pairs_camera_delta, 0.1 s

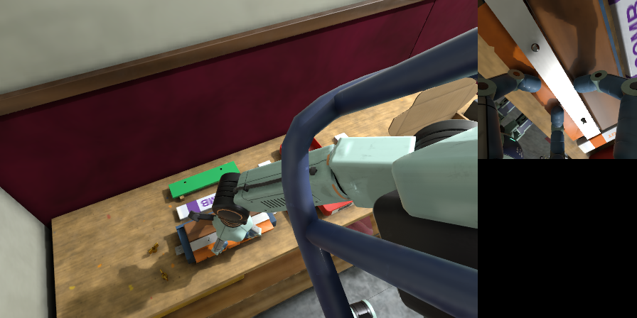R -19 199 791, -4 50 86, 58 -69 43, 44, tips 0 -30 133, 26 15 132, -26 15 133. Base. Camera 783, -3 -63 -77

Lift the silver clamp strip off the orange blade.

position x=+0 y=+1 z=+0 rotation rx=-0.1 ry=+0.0 rz=+0.0 grip=-13 thumb thumb_x=+0 thumb_y=+10 thumb_z=+0 index index_x=-10 index_y=-5 index_z=+1 middle middle_x=+9 middle_y=-5 middle_z=+0
